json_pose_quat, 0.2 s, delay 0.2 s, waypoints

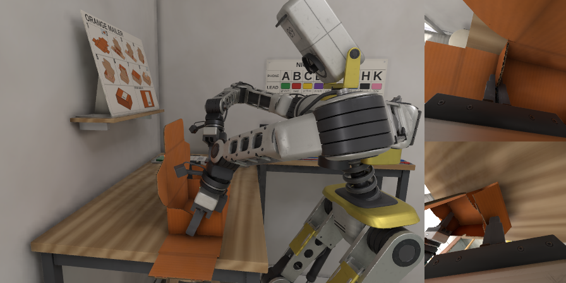R 402 -119 107, 9 37 -93, -34 -86 -38, 0. L 481 146 22, 38 -11 -92, -25 -97 2, 3. Base. Camera 505 743 349, -12 -98 -18, -99 12 1
{"right": {"position": [0.402, -0.119, 0.107], "rotation": [0.193, -0.964, 0.181, -0.013], "gripper": 0.000}, "left": {"position": [0.481, 0.146, 0.022], "rotation": [0.034, 0.971, -0.122, 0.202], "gripper": 0.003}, "base": [0.000, 0.000, 0.000]}

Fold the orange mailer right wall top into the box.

{"right": {"position": [0.407, -0.102, 0.116], "rotation": [0.171, -0.974, 0.145, -0.020]}, "left": {"position": [0.481, 0.147, 0.019], "rotation": [0.027, 0.972, -0.121, 0.200], "gripper": 0.000}}
